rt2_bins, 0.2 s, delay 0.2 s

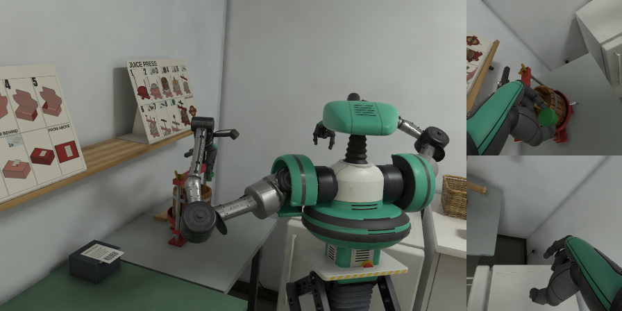R 476 -121 368, 0 -1 -100, 92 39 0, 41, tips 15 8 124, 15 85 125, 7 44 74, -10 40 66, -22 39 60. L 312 398 308, 1 0 -100, -93 36 -1, 19, tips 15 -22 124, 15 -66 125, 7 -45 64, -10 -42 56, -22 -41 51. Base. Camera -1013 700 775, 92 -27 -28, -26 -96 7

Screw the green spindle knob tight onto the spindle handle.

0 128 128 128 128 128 128 147 128 128 128 128 128 128 128 128 128 128 128 128 128 128 128 153 133 153 126 129 161 245 128 128 128 128 128 128 128 128 128 128 128 128 128 128 128 128 128 128
